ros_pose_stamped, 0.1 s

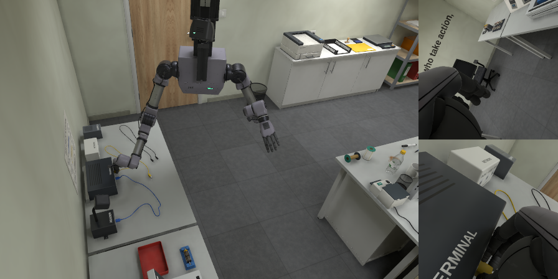R 309 -548 49, 2 -16 -99, -92 -39 4, 11, tips 14 34 124, 22 61 125, 5 60 125, -12 43 56, -28 40 51. L 416 401 427, 14 40 -90, -99 3 -14, 96, tips 15 12 123, 26 -105 124, 5 -106 125, -16 -106 122, -40 -102 103. Base. Camera 1689 -26 1535, -76 5 -65, 1 100 6
right_pose: {position: {x: 0.3091, y: -0.5477, z: 0.0493}, orientation: {x: 0.831, y: -0.551, z: 0.052, w: 0.060}}
right_gripper: {position: 0.0113}
right_thumb: {thumb_x: 0.0137, thumb_y: 0.0345, thumb_z: 0.1238}
right_index: {index_x: 0.0217, index_y: 0.0613, index_z: 0.1252}
right_middle: {middle_x: 0.0050, middle_y: 0.0603, middle_z: 0.1253}
right_ring: {ring_x: -0.0118, ring_y: 0.0430, ring_z: 0.0557}
right_little: {little_x: -0.0278, little_y: 0.0403, little_z: 0.0510}
left_pose: {position: {x: 0.4157, y: 0.4010, z: 0.4270}, orientation: {x: -0.688, y: 0.692, z: 0.097, w: 0.197}}
left_gripper: {position: 0.0960}
left_thumb: {thumb_x: 0.0150, thumb_y: 0.0120, thumb_z: 0.1231}
left_index: {index_x: 0.0259, index_y: -0.1054, index_z: 0.1244}
left_middle: {middle_x: 0.0050, middle_y: -0.1062, middle_z: 0.1253}
left_ring: {ring_x: -0.0161, ring_y: -0.1063, ring_z: 0.1217}
left_little: {little_x: -0.0397, little_y: -0.1020, little_z: 0.1032}
base: {forward: 0.0000, left: 0.0000, turn_left: 0.000}

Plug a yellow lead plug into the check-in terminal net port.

right_pose: {position: {x: 0.3083, y: -0.5446, z: 0.0483}, orientation: {x: 0.831, y: -0.550, z: 0.051, w: 0.059}}
right_gripper: {position: 0.0000}
right_thumb: {thumb_x: 0.0145, thumb_y: 0.0454, thumb_z: 0.1198}
right_index: {index_x: 0.0212, index_y: 0.0559, index_z: 0.1231}
right_middle: {middle_x: 0.0050, middle_y: 0.0544, middle_z: 0.1230}
right_ring: {ring_x: -0.0117, ring_y: 0.0431, ring_z: 0.0557}
right_little: {little_x: -0.0276, little_y: 0.0404, little_z: 0.0510}
left_pose: {position: {x: 0.4157, y: 0.4014, z: 0.4271}, orientation: {x: -0.688, y: 0.692, z: 0.097, w: 0.197}}
left_thumb: {thumb_x: 0.0150, thumb_y: 0.0119, thumb_z: 0.1231}
base: {forward: -0.0001, left: 0.0002, turn_left: 0.000}
